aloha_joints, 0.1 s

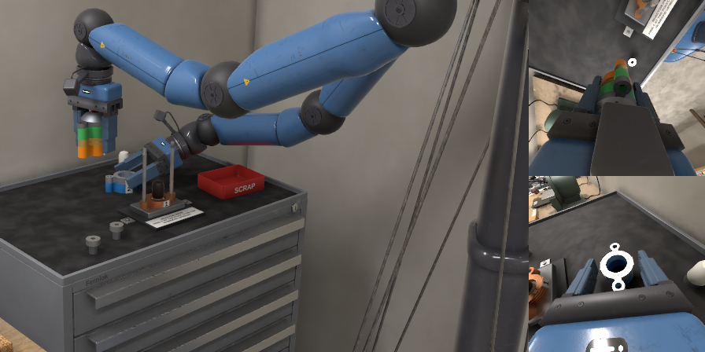R joints 21 26 51 69 -58 89, 700 -263 34, 70 58 -42, 64 -77 1, 72. L joints -21 54 53 0 -107 -84, 667 -16 192, 0 -1 -100, -96 27 0, 55. Torso joints 839. Base. Camera 46 1407 705, 18 -92 -35, -97 -22 6
[-0.374, 0.943, 0.920, 0.005, -1.861, -1.464, 0.58, 0.365, 0.458, 0.891, 1.200, -1.012, 1.562, 0.77, 0.839, 0.000, 0.000, 0.000]

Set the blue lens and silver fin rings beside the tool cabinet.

[-0.375, 0.940, 0.930, 0.005, -1.866, -1.464, 0.48, 0.384, 0.372, 1.123, 1.120, -1.079, 1.691, 0.35, 0.839, 0.000, 0.000, 0.000]
